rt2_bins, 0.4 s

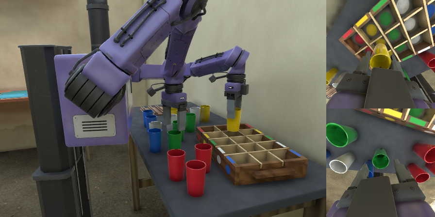R 283 60 118, 0 0 -100, 50 -87 0, 75. L 520 83 143, 0 0 -100, -64 -77 0, 54. Base. Camera 183 -761 384, 7 97 -24, 100 -8 -3

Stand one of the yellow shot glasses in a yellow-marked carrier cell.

0 128 128 92 128 128 128 52 129 128 87 128 128 128 118 128 128 128
